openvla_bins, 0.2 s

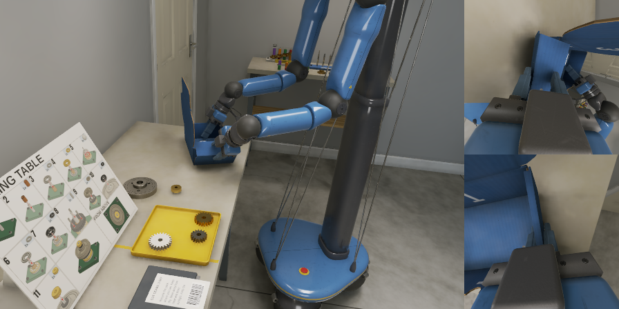R -116 -86 1575, -55 79 27, -24 -46 86, 13. L -54 -13 1325, -47 31 83, -14 -95 28, 43. Base. Camera 666, 6 -89 -45

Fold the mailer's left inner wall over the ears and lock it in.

128 128 128 128 128 128 1 120 117 142 90 129 118 115 128 128 128
